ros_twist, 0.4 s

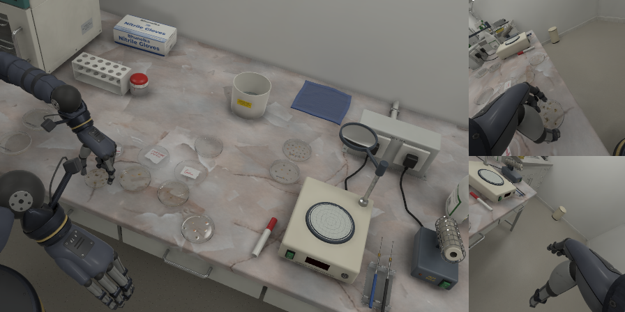R 609 41 246, 0 0 -100, 100 0 0, 96, tips 15 -12 123, 21 106 124, 4 106 125, -13 107 122, -28 104 102. L 362 377 43, 2 -26 -96, -100 -4 -1, 43, tips 15 -6 124, 15 -85 125, 6 -44 71, -10 -41 62, -21 -39 57. Camera 892 -264 989, -17 67 -72, 93 36 12

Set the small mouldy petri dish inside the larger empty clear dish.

right_twist: {linear: {x: 0.000, y: 0.000, z: 0.000}, angular: {x: 0.00, y: 0.00, z: 0.00}}
right_gripper: {position: 0.096}
right_thumb: {thumb_x: 0.000, thumb_y: 0.000, thumb_z: 0.000}
right_index: {index_x: 0.000, index_y: 0.000, index_z: 0.000}
right_middle: {middle_x: 0.000, middle_y: 0.000, middle_z: 0.000}
right_ring: {ring_x: 0.000, ring_y: 0.000, ring_z: 0.000}
right_little: {little_x: 0.000, little_y: 0.000, little_z: 0.000}
left_twist: {linear: {x: 0.126, y: 0.171, z: 0.047}, angular: {x: -0.19, y: -0.07, z: 0.39}}
left_gripper: {position: 0.028}
left_thumb: {thumb_x: 0.000, thumb_y: 0.000, thumb_z: 0.000}
left_index: {index_x: 0.000, index_y: 0.000, index_z: 0.000}
left_middle: {middle_x: 0.000, middle_y: 0.000, middle_z: 0.000}
left_ring: {ring_x: 0.000, ring_y: 0.000, ring_z: 0.000}
left_little: {little_x: 0.000, little_y: 0.000, little_z: 0.000}
